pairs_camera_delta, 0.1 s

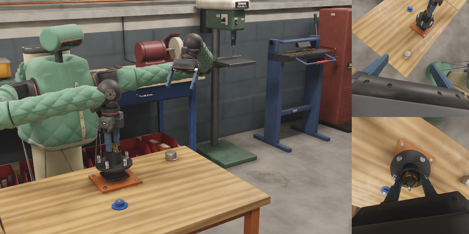R -237 107 1504, 1 95 30, 34 -29 89, 50. L 18 -134 1728, -28 93 -24, -85 -13 50, 110. Base. Camera 1515, -2 -95 -30

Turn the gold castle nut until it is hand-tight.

R: position x=+0 y=+0 z=+0 grip=-19 | L: position x=+0 y=+0 z=+0 | base forward=+0 left=+0 turn_left=+0.0
